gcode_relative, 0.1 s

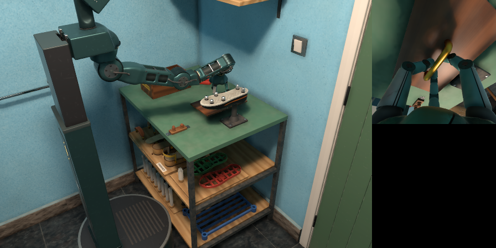R 657 15 61, 0 0 -100, 2 -100 0, 23, tips 0 -8 152, 22 13 156, -23 13 156. Base. Camera -256 -1260 913, 40 73 -55, 86 -51 -5

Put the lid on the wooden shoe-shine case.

G91 G1 X2.3 Y7.6 Z15.4 A0.0 B0.0 C0.0 S8.4
